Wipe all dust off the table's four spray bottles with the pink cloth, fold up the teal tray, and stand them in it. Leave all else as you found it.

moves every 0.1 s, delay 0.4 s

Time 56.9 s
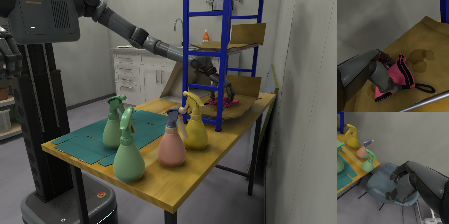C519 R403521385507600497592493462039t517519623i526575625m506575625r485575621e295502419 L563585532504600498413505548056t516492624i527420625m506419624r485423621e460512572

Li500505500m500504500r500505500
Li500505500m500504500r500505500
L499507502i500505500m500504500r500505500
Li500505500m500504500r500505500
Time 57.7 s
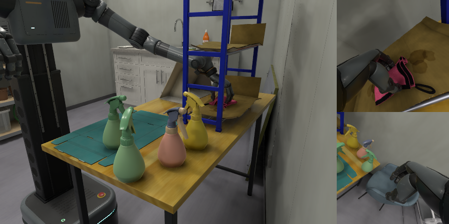C519 R403521385507600497592493462039t517519623i526575625m506575625r485575621e295502419 L564585532505600498413505548046t516492623i526429625m506429624r486435621e460512572

Li499507499m500504500r500505500
Lm500504500r500505500
Li500504500m500504500r500506500
Li500504500m500504500r501506500
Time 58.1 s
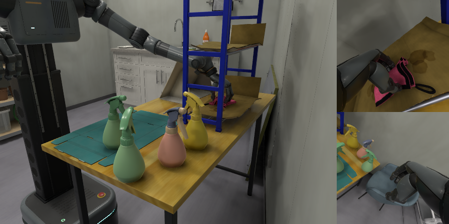C519 R403521385507600497592493462039t517519623i526575625m506575625r485575621e295502419 L564585532504600497413505548042t517492623i525434625m506433624r486441621e460512572

L499506501i500504500m500504500r501506500
Li500505500m500504500
L499507502i500505500m500504500
Li499505500m500504500
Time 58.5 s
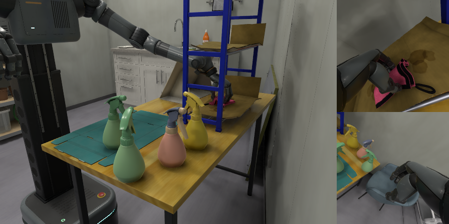C519 R403521385507600497592493462039t517519623i526575625m506575625r485575621e295502419 L564585532504600497413505548037t517492623i525439625m506438624r487447621e460512572

Li499506499m500504500
Li499506499m500504500
Li499506499m500504500
Lm500504500
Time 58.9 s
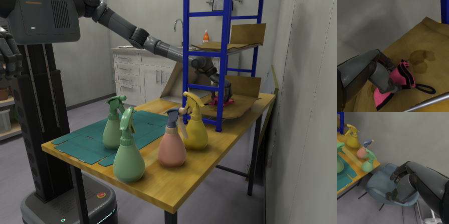C519 R403521385507600497592493462039t517519623i526575625m506575625r485575621e295502419 L564585532504600497413505548032t517492623i524444625m506443624r487452622e460512572

Li500504499m500505500
Lm500505500
Lt500489500i500499500m500501500
Lt501477498i500506498m500502498
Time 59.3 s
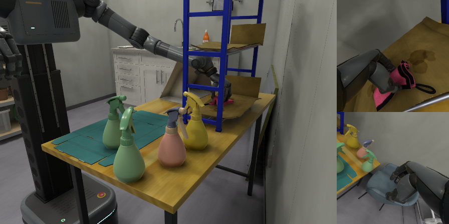C519 R403521385507600497592493462039t517519623i526575625m506575625r485575621e295502419 L564585532504600497413505548027t517492623i524449625m506447624r487452621e460512572

Lt502463493i499513494m500506496
Lt504458487i498521490m500511495
L499506501t504462487m500512495
Lt505463487
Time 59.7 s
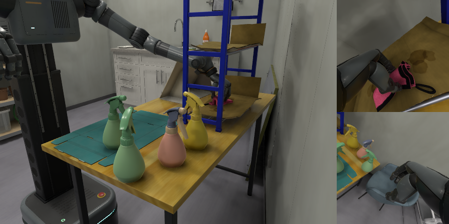C519 R403521385507600497592493462039t517519623i526575625m506575625r485575621e295502419 L564585532504600498413505548021t517488624i524451624m506450624r487452621e460512572

Lt505461486
hold
L499507502t505461485
Lt505460485
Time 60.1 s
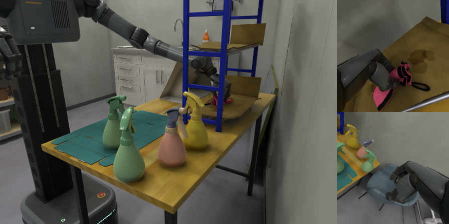C519 R403521385507600497592493462039t517519623i526575625m506575625r485575621e295502419 L564585532504600497413505548008t516478623i523454623m506452624r487452621e460512572

hold
hold
hold
Lm500511494
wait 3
Rt500498501i500503500
Rt500487502i502516499m500509500r500503500
Rt500468498i503533494m500523498r498517499
Rt500455488i504541488m500541491r497532496
Rt501460484i504536485m500545484r496541489
Rt501475485i503523487r496536485
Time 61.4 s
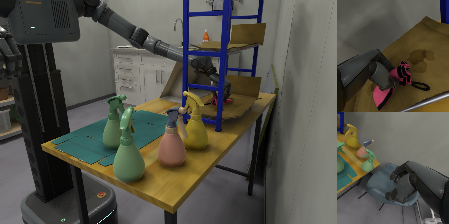C519 R403521385507600497592493462042t516518624i526576625m506575625r485575621e295502419 L563585532504600498413505548007t516477623i523453624m506452624r487452621e460512572

Ri501512492m500516491
Rt500495495m500506496r499512492
hold
R503502501502500500500t500505503i499495504m500494505r501496505 L499505501500497499500
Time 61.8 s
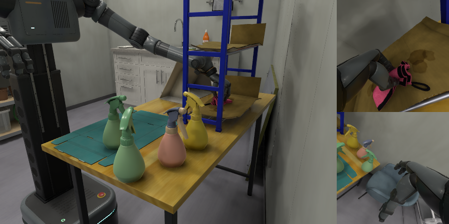C519 R403521385507600497592493462096t517468611i531625610m506625612r481618612e295502419 L563585532504600498413505548007t516477623i523453624m506452624r487452621e460512572

R504507503505501500500t500508508i499490509m500488510r501489509 L499502502499490496500
R505511504508501499500t500512509i499489509m500488509r501488509 L498498502497483492500
R505511504509501499500i499489508r501494504 L497492501496479487500
R504510503508501499500t500504502i499494504m500495503r500495503 L496486499496478483500
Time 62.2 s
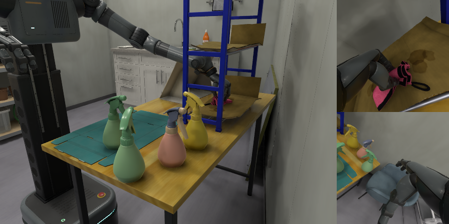C519 R404521385507600498592493462096t517464607i532628607m506629609r480629606e295502419 L563585532505600498412506547007t516477623i523453624m506452624r487452621e459513573

R503513504510502498500i500496503r500497503 L494482499496481480500
R505518506514502498500m500498502r500497502 L492480499497484477500e466529495
R506521507516502498500m500499501 L484482502498487479500
R508523508518502498500t500501500 L471486505498491484500
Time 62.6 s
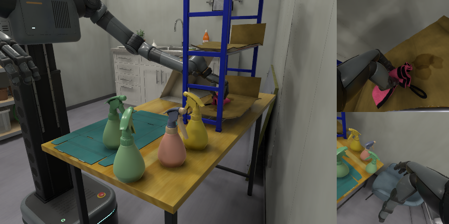C519 R406525387507599509592497460096t517475615i530616617m506618618r481618614e297504419 L563583533519598497405519524007t515476623i523453624m506452625r487452622e453520577

R508524509518503497500t500503501 L460490510499495490500
R508524509518503497500t499502501i500498500m500498500 L452492513500498495500
R507524509518503497500t500502500i500500499m500499500 L448494513499500499500
R507525509519502498500t500501500i500499500 L449495510499501503500e461501529
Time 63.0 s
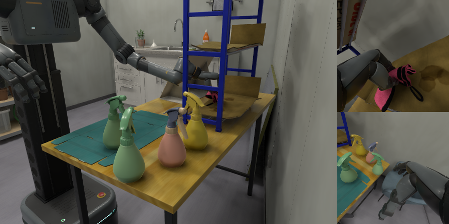C519 R408533390511595529591503458096t517476617i530614619m506615620r481615616e299508420 L558575533547588500412547502007t514475623i524452624m506451625r487452622e439532576

R508526510518502497500t500506503i500497502m500498501 L451494504498504509500e471494533
R509524511515503496500t500500501i500501500m500501500 L453492497497509516500e484486537
R509523512512504496500t500499500 L455491490496513523500e500479539
R509522513512504496500 L455491483495516529500e515473537
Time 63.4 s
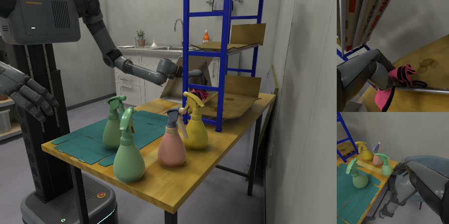C519 R412543395515583554589512457096t517479617i530613619m506614620r481615616e303514422 L538572539551586500414551499007t514475623i524452624m506450626r487452622e420538586

R510522514511505496500t500499499 L455492479494518533500e525470531
R511520514507505495500 L456492477494518534500e529472523
R511519516505506494500 L456491476494518534500
R511518517504506494500 L455491476494519534500
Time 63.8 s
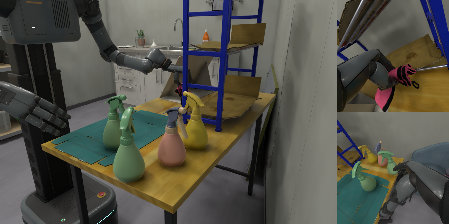C519 R416554401523566572588517456096t517479618i530614619m506615620r481615616e308522427 L515568535521597488403523513007t514475623i524453624m506451625r487452622e414530604

R511518517504506494500 L455493477493521532500
R511518517503506493500 L456496478493523527500
R511518518503507493500 L461500479493526518500
R511517518502507494500 L469504482493527506500
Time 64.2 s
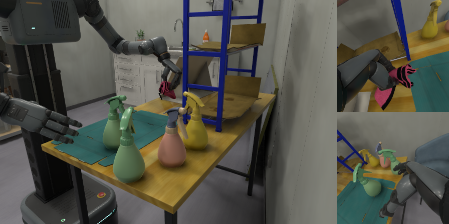C519 R421561407532557575586515451096t517479618i530614619m506615620r481615616e309527432 L497566526476595480408484535007t514476623i523453624m506451625r487452622e422522610

R511517518502506494500 L477501478491525499500
R512517519503506493500 L485492469488523498500
R512518518503507493500 L493482460486520499500
R512518517502507494500 L499476455486517501500
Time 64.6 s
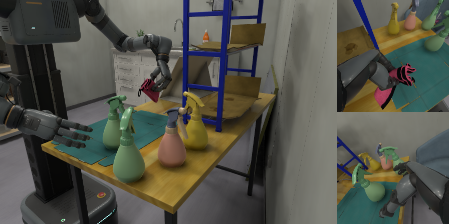C519 R427570415546549574582509443096t517479618i530614619m506615620r481615616e310534443 L477565516442580489438464570007t515475623i523453624m506451625r487452622e431520607

R510516516502505494500 L501474453486515502500
R508513513502504495500 L501472453486514502500
R506509510502504497500 L501475459487512502500
R505508509501503497500 L501481469490509501500
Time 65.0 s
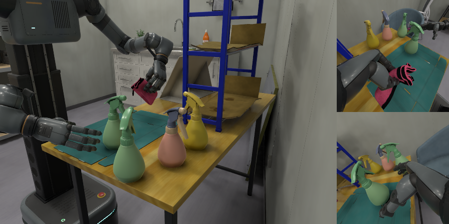C519 R433577423557541571577503436096t517479618i530614619m506615620r481615616e312539453 L473559500440580492462481590007t516475623i524453624m506451625r487452622e438522598

R504507507501502498500 L500488481494506501500
R502503504
L500499499
hold
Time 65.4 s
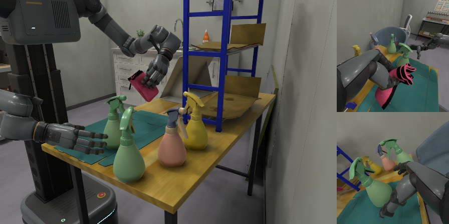C519 R436581428563535569574500432096t517479618i530614619m506615620r481615616e314541458 L473549483437577489480497598007t516475623i524452624m506451625r487452622e446524583

hold
hold
hold
hold
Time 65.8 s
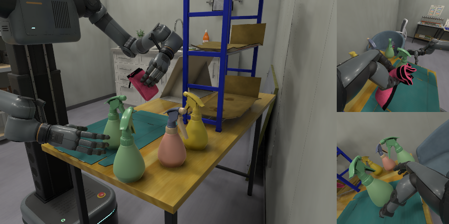C519 R436582429564534569573501431096t517479618i530614619m506615620r481615616e315541459 L473547481436576489482499598007t516475623i524452624m506451625r487452622e447524581

R500500500
hold
R502501502
R507504506500500499500
R512507512
R518510517
R521512520
R520511520
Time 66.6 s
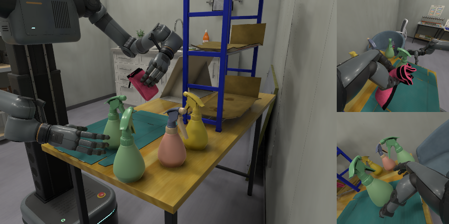C519 R437582429564534569573501432096t517479618i530614619m506615620r481615616e315541459 L473547481436576488482499598007t516475623i524452624m506451625r487452622e447524581

R519508520
R518506519e509500499
R516505517e507499494
R512504512e505499496
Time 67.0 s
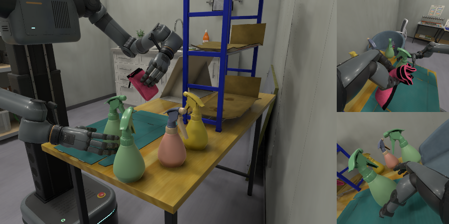C519 R445587437564534569573500432096t517479618i530614619m506615620r481615616e322543462 L473548481436576488482499598007t516475623i524452624m506451625r487452622e447524581

R507502508
R503500504
hold
hold
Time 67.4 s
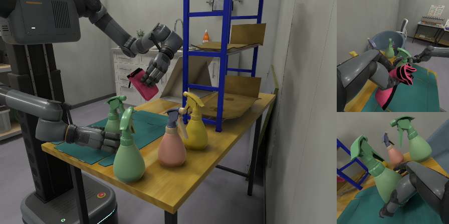C519 R452589444564534569573500432096t517479618i530614619m506615620r481615616e325543462 L473547481436576488482499598007t516475623i524452624m506451625r487452622e447524581

hold
Rt500505503i500496503m500496503r500497502
Rt500510505i499490505m500490504r501491505
R500500500t500512505i499487505m500488504r501489504
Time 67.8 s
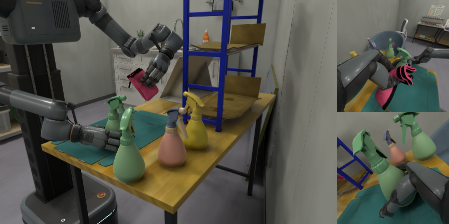C519 R453590446564534569573500431096t517479618i530614619m506615620r481615616e327543462 L473547481436576488482499598007t516475623i524452624m506451625r487452622e447524581

Rt500500499i499487503m500488502r501489503
Rt500496498m500490501r501490501
Ri499491500m500488500r501487500
Ri499489500m500488500r501489500
Ri499487500m500498500r501489500
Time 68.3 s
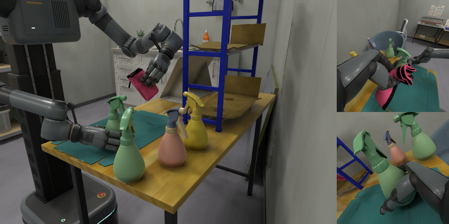C519 R453590446564534569573500431096t517487622i529605623m506606624r482607620e326543462 L473547481436576488482499598007t516475623i524452624m506451625r487452622e447524581

Rt500504501i500498500m500501500r500495500
Rt500518505i500494501m500497500
Rt500534506i499486500m500489499r500496500
Rt501538504i499481499m500487499r500495500
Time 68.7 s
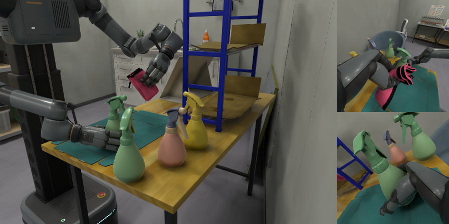C519 R454590446564534569573500431091t517483620i527590624m506591625r483591621e327543462 L473548481436576488482499598007t516475623i524452624m506451625r487452622e447524581

Rt501531502i499483498m500487499r500493500
Rt501535502i498477496m500480497
Rr501492500
Ri498478497
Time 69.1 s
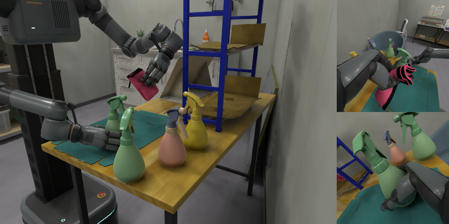C519 R453590446564534569573500432078t517494623i527585625m506592625r484589621e327543462 L473547481436576488482499598007t516475623i524452624m506451625r487452622e447524581

hold
R500497499 L498500501497501499500
R500487499 L493499503492502496500
R500474501502501500500 L486497505485502493500
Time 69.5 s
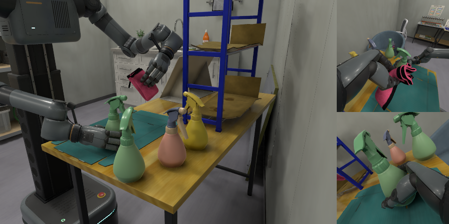C519 R453590446565534569573500431075t517496624i527583624m506591625r484589621e326543462 L473547481436576488482499598007t516475623i524452624m506451625r487452622e447524581

R498462504509501499500 L479495508478504491500
R497458506517502497500 L475495510473505489500i498521489
R499458507527502495500 L474495509471504487500
R502461508533502494500e495499502 L476494508470502487500
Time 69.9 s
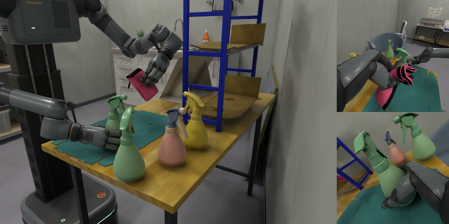C519 R453588446564534569573500431075t517496624i527583624m506591625r484589621e325543461 L472548481438577485483505598007t516475623i524452624m506451625r487452622e445525583

R506461508536502494500e499499498 L479492506470501487500
R508460506536500493500e504501502 L482490503470499487500
R508459504536499492500e504501497 L486487501470497488500
R507458501535498492500e504500496 L491484499471494489500
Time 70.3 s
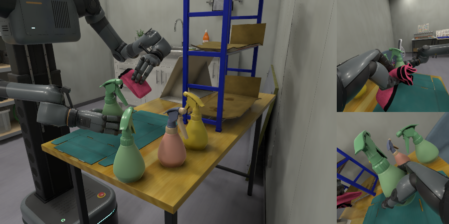C519 R453568449567509573571518432075t517496624i527583624m506591625r484589621e321543465 L461545484451575455494548587007t517475623i524452624m506451625r487452622e424533592

R504459499534496492500e504500498 L494482496472492490500
R502458497534495492500e504500497 L497480493472490491500e471508482
R500458495534494491500e504500497 L499478491473489491500e483504489
R498460494531493491500e503500496 L501479492475489492500e491502493
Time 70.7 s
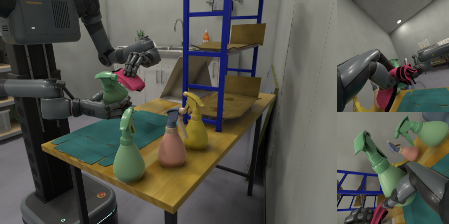C519 R456549451566463566575544450075t517496624i527583624m506591625r484589621e322543464 L455539484467556424504581558007t517474623i524451624m506451625r487452622e405539590

R497469495524494492500t501534502e503500499 L501484493480490494500e495502493
R498480496516496494500 L501489495486493496500e497502494
R499490498508498497500 L500494497493497498500e499501496
hold
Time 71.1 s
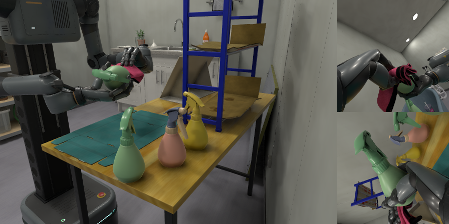C519 R456532449556431546583552478075t517496624i527583624m506591625r484589621e323543463 L455530481484528405509596527007t517474623i524451624m506451625r487452622e397541585

hold
hold
hold
hold
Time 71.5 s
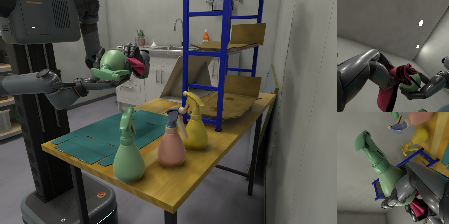C519 R455522447547416529588548498075t517496624i527583624m506591625r484589621e324543464 L456524479495507400514599506007t517474623i524451625m506451625r487452622e396542582

hold
hold
hold
Rt501533502i498479498m500480498
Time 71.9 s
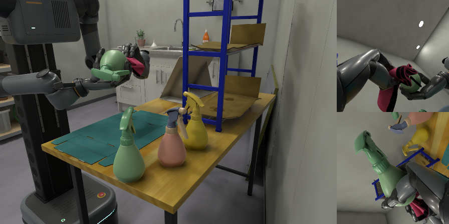C519 R455522447547416529588548497075t517496624i527583624m506591625r484589621e324543464 L456524479495507400514599506007t517474623i524451625m506451625r487452622e396542582

hold
hold
hold
L500501487500499500500e510500502
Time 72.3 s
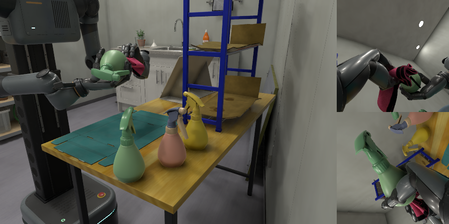C519 R455522447547416529588548497075t517496624i527583624m506591625r484589621e324543464 L456524479495507400514599507007t517474623i524451625m506451625r487452622e396542582

L500503475501498500500e515501498
L500503473e512502491
L499502476500499500500e508502488
Rt501538501i498478497m500482497r500495500 L499501481e507501491
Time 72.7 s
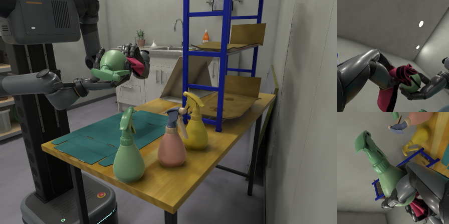C519 R455522447547417529588548497075t517496624i527583624m506591625r484589621e324543464 L456524478496507400514599507007t517474623i524451625m506451625r487452622e398542583

L499501487e508501496
L499501494
hold
hold
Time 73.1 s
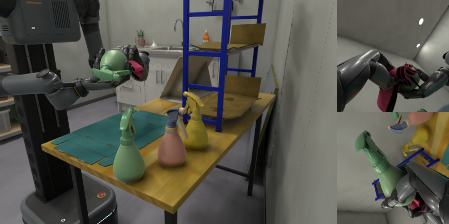C519 R455522447547417529588548497075t517496624i527583624m506591625r484589621e324543464 L456526467497508400513599507007t517474623i524451625m506451625r487452622e402543578

L499499500
hold
hold
hold
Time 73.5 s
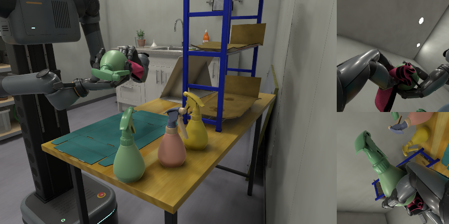C519 R455522447547417529588548497074t516497624i527583624m506592625r484590621e324543464 L456526465497508400513599507007t517474623i524451625m506451625r487452622e404543578

L499491499500500500500
L497476498
L488475498
L476488499
